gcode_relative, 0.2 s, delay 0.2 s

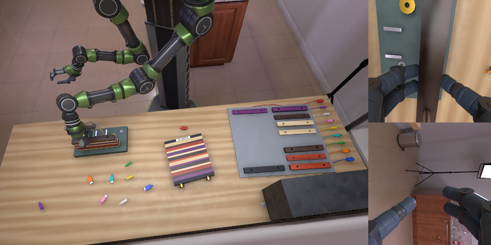R 359 -552 967, 62 -74 -26, 17 -20 97, 34, tips 0 -26 146, 12 25 146, -12 25 146. L 645 -155 986, -1 1 -100, 91 42 -1, 22, tips 0 20 145, 12 -19 146, -12 -19 146. Base. Camera 878 431 1923, -45 -15 -88, -32 95 0

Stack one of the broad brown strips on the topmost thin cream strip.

T1 G91 G1 X0.0 Y0.0 Z0.0 A0.0 B0.0 C0.0 S34.0
T2 G91 G1 X0.0 Y0.0 Z0.0 A0.0 B0.0 C0.0 S29.1
T2 M100 (thumb) 0.0 3.2 -0.4
T2 M100 (index) 0.0 -3.9 0.2
T2 M100 (middle) 0.0 -3.4 0.2
